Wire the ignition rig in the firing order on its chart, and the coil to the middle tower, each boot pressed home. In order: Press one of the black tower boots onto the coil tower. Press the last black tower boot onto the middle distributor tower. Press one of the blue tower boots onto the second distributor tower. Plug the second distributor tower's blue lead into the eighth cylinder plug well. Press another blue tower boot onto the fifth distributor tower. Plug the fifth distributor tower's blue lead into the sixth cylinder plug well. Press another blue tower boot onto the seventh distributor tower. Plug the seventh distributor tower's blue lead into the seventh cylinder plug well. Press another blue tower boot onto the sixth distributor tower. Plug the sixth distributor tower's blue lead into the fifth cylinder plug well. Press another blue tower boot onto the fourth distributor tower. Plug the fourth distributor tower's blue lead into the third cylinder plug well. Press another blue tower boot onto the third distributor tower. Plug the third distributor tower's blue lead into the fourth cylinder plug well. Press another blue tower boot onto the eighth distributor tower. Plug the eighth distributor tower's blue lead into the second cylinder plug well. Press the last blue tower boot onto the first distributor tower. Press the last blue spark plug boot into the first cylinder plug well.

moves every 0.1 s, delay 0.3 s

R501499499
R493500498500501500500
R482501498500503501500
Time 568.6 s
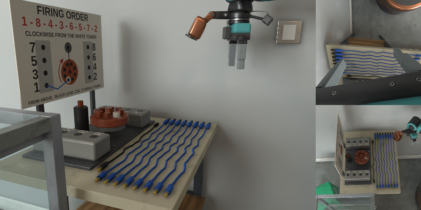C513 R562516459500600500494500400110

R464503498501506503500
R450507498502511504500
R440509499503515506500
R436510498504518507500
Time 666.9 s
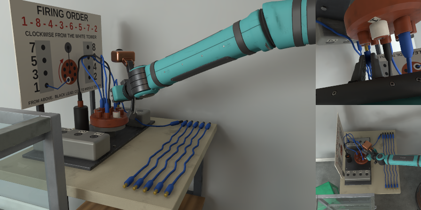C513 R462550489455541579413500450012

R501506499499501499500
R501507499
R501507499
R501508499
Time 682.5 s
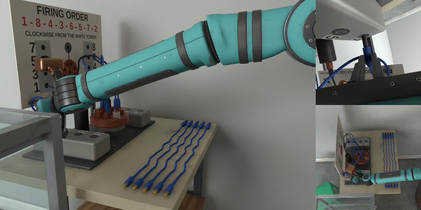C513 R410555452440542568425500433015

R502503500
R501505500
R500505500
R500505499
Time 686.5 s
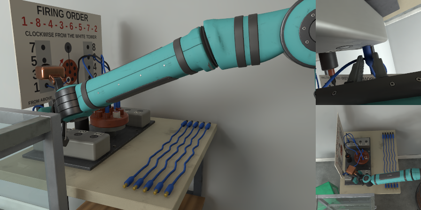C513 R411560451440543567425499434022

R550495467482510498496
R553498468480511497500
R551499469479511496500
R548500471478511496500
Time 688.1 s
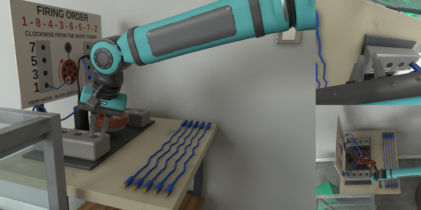C513 R458560417475594522403477490018

R522507486479511495500
R528506483478511495500
R532505480479511496500
R535507478479511496500
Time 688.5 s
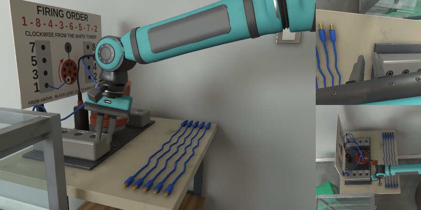C513 R464563413482598500402482508018

R536510478479510496500
R531512481481509496500
R524514485485508497500
R515514490489506497500
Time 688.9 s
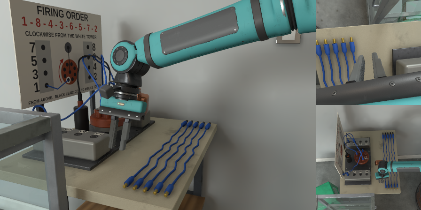C513 R474565406484596478403490524018

R509512494493503498500
R504507498
hold
hold
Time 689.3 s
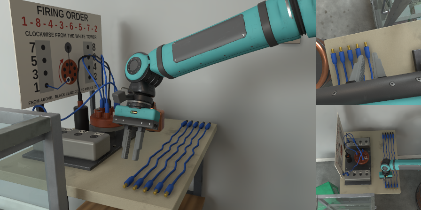C513 R482570401485591462406498534018

hold
R500504497
R499509494500501500500
R498516490
R497519489
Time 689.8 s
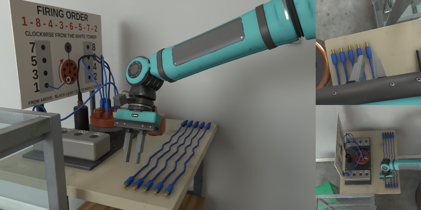C513 R482572401485591460406500534018

R498520492
R500518495
R501513498
R501508499
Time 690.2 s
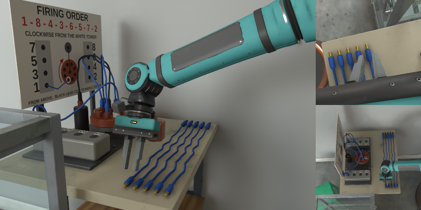C513 R481577399485591460406500535018

hold
hold
hold
R501499499500500500482
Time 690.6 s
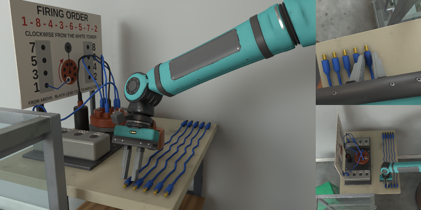C513 R481582398485591460406500535018

hold
hold
hold
hold
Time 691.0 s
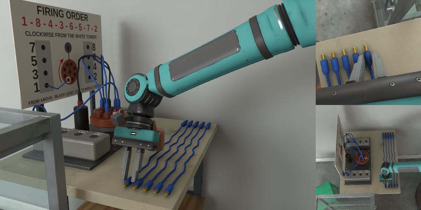C513 R481583398485591460406500535013

hold
R500490500501498502500
R500480500502495504500
R501467501504492508500
R502460503505489510500
R502456506505486513500
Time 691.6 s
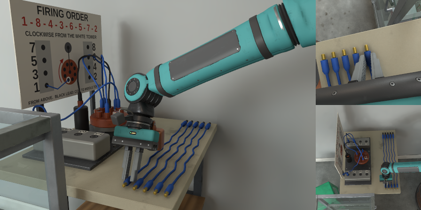C513 R481582398485591461406499534013

R501457510504484514500
R501459513504483514500
R500462516505483514500
R501466517506482514500
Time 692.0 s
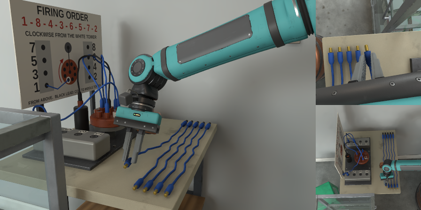C513 R481569400479591463403486520013

R501469518506482514500
R501472518506482514500
R499473518506483514500
R499474516506483514500
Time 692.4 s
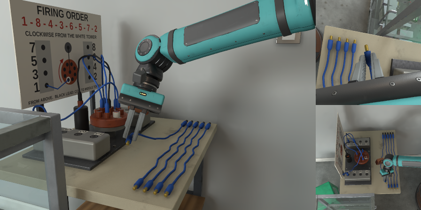C513 R481556405472589463405469498013

R499473516506483515500
R498474514506483515500
R498474515507483515500
R497476516507484515500
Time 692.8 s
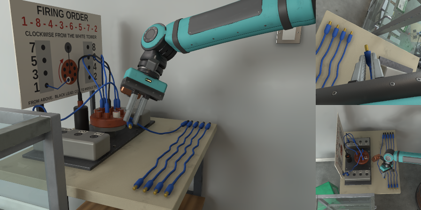C513 R481547412465586463414455476013

R497478518506484516500
R496480521506484516500
R496482524506484516500
R496485527506484516500
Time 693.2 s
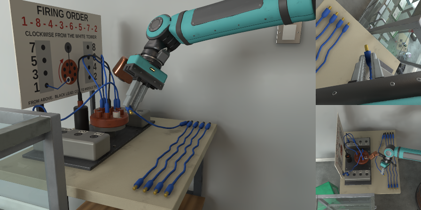C513 R480539417458582462430444456013

R496488530505484516500
R496492533505484517500
R497494535505484517500
R497497537505485517500
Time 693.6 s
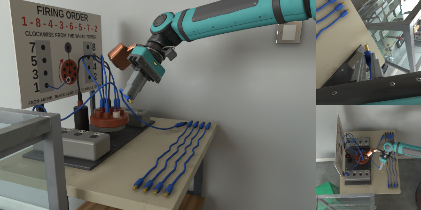C513 R478533426451577459452436440013

R497499538505485517500
R497501539505485517500
R497502540505485517500
R497503540504485517500
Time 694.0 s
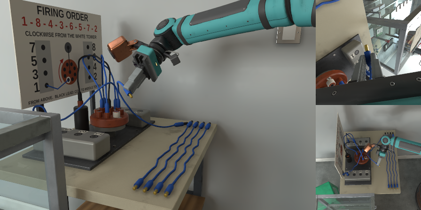C513 R477532439445569453478434429013

R497504541504485517500
R496505541504485517500
R496505541505485518500
R496506542505485518500
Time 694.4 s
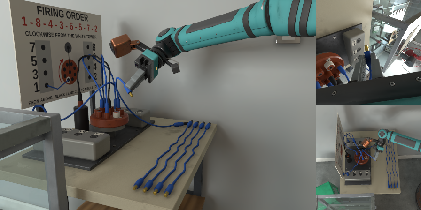C513 R476533453441560446505436423013

R495506542505485518500
R495507543505486517500
R493507542505486518500
R492507542506486518500
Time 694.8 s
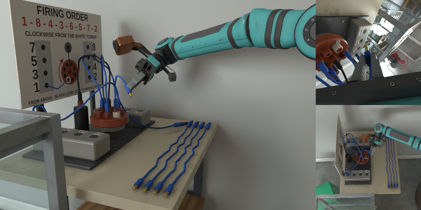C513 R474536468440551439531445423013

R491507542507487518500
R487507540508487517500
R483506536510488517500
R476506526512489517500
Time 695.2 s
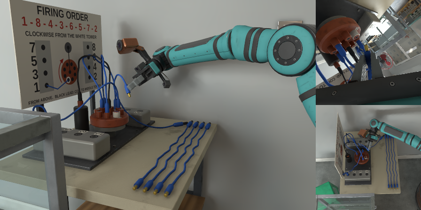C513 R472538483441543432555460427013

R471505515513490516500
R469507501513491514500
R472509491511492511500
R479512487508495508500
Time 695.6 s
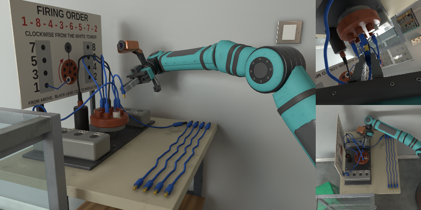C513 R465541495442540429571481432013

R487511488
R494508492502499502500
hold
hold
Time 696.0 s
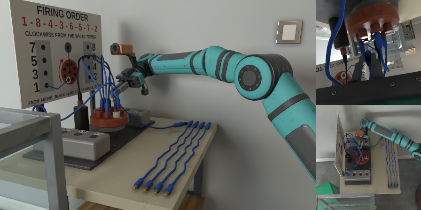C513 R456545493444542429578499437013

hold
hold
hold
hold
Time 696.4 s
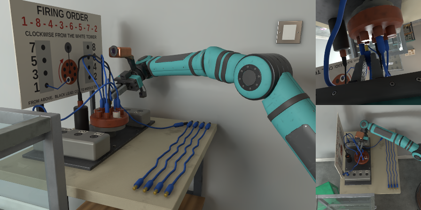C513 R455547492443542429578500438013

hold
R501499498
R501501498501500501500
R500503498
R501504499
R501504499
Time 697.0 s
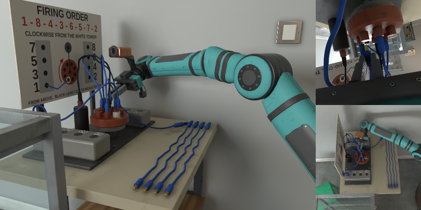C513 R455547492444542429578500438013

R501504499
R500503500
R499502500
R500501498
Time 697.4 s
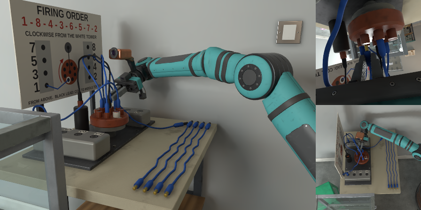C513 R454549491443542429578501438013

R501501497
R502501498
R503501500
R502503500
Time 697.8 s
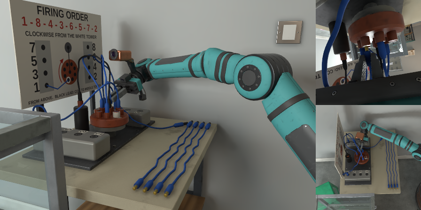C513 R454550491444542429578501438013

R501505499
R500506499
R500506499
R500507499
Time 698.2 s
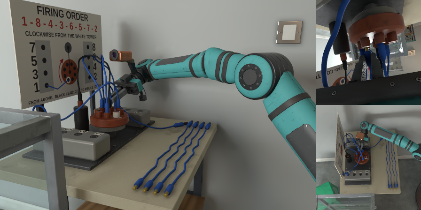C513 R455551491443542429578502438012

R500509499
R500510499
R500511499
R500511499
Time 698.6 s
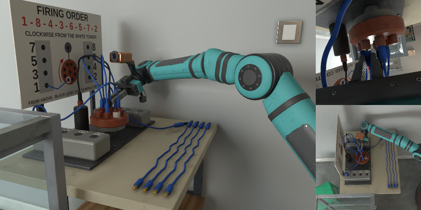C513 R455552491443541429578502438012

R500513499
R501499499500500500500
R500499499501500498500
hold
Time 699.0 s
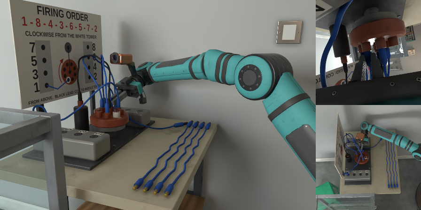C513 R455553491442541429578502438012

hold
hold
hold
R500497499
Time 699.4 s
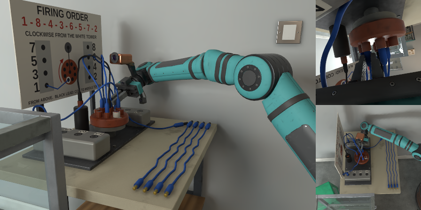C513 R454553491443541429578501438012

R501496499501500499500
R501495499
hold
hold
R501498499
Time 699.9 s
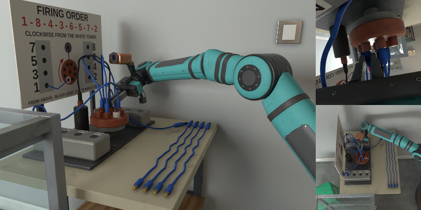C513 R454553491444542429578500438012

hold
hold
hold
hold
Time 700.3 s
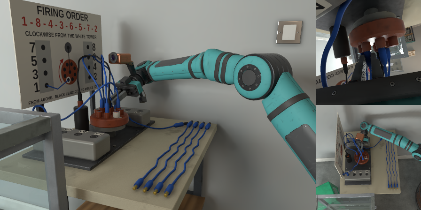C513 R454553491444543429578500438012

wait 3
R501498499500500500510
R501498499500500500506
hold
R504497502501500499500
R509494508503500498500
R519492514506501495500
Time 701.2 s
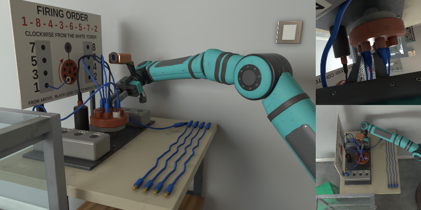C513 R454553491444543429578500438019

R529493518508501493500
R539496516511501490500
R548500514514501487514
R552504509516501485500
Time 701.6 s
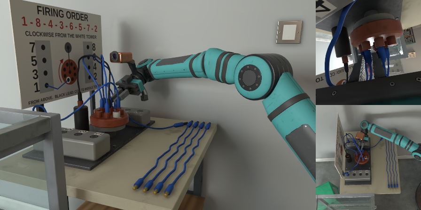C513 R457552494445546431578500438018

R553505505517501484500
R549503503517502484500
R546500503517503484500
R541496505516504484500
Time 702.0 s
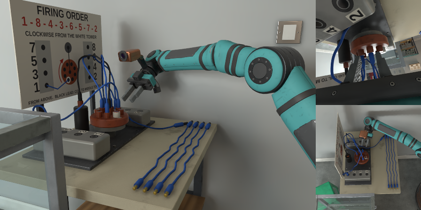C513 R472552499451563439577499436032

R536493507516504484500
R531491511516505484500
R528491515516505485500
R525494519516506485500
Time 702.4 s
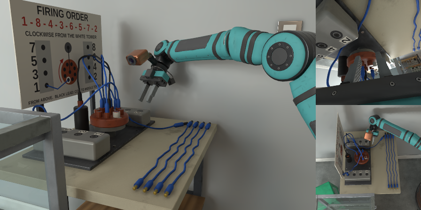C513 R488553500463581455575497434032

R524498522516505484500
R522503521516505484500
R522508520516504484500
R523513516516503484500
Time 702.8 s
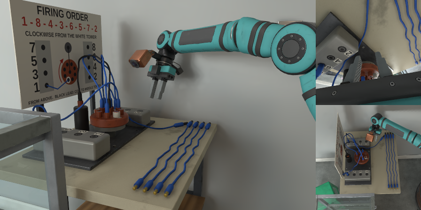C513 R498551505477593473570496428032

R523516513516501483500
R524519509516500483500
R524520507516500483500
R524523504516500484500
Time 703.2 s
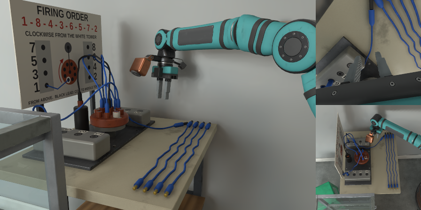C513 R505554513494599491565497424032

R523525502516499484500
R520526500515499485500
R516524499513499487500
R511520499510499491500
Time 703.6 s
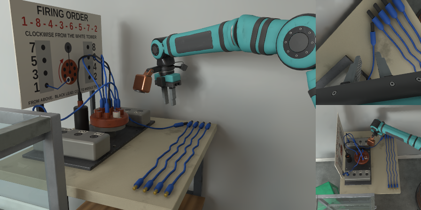C513 R514561516514598510564498423032

R506516499506499494500
R504510499503500497500
hold
hold
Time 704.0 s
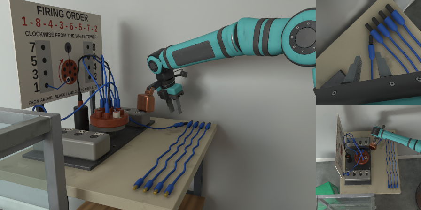C513 R519570516530592525565500424032

hold
R503510499500499500500
R506521499500498500500
R506526499
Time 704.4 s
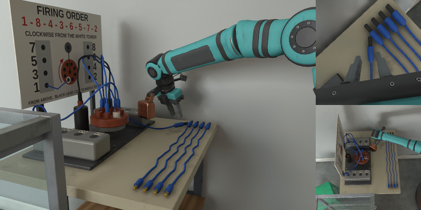C513 R520572516532591527565500424032

R504522499
R502514499
R501509499
hold
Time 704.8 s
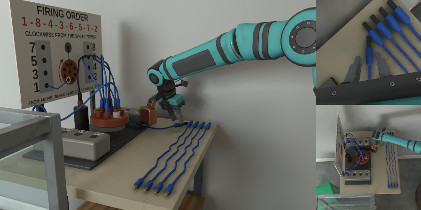C513 R521579516532591528566500425032

hold
hold
R501498499500500500467
hold
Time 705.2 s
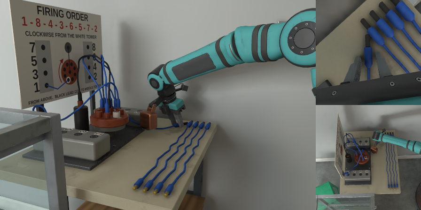C513 R522583516532591528566500425032

hold
hold
hold
hold
R501490499500501501500
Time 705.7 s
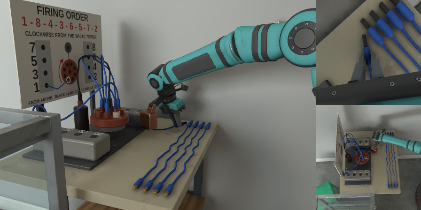C513 R522583516532591528566500425011

R501479499501501502500
R502463497501503505500
R502452494501504507500
R504442490501505510500
R505436486502506512500
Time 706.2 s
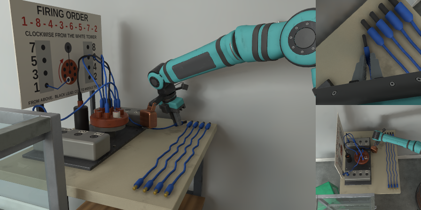C513 R522581516531591528566500425010

R506434480502507514500
R506435476502508515500
R507437471502508515500
R507439467501507516500
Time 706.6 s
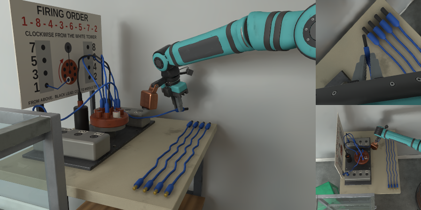C513 R522563513523593528561508421010

R507442461501507517500
R507445457501508517500
R505448452501508517500
R504452449501508518500
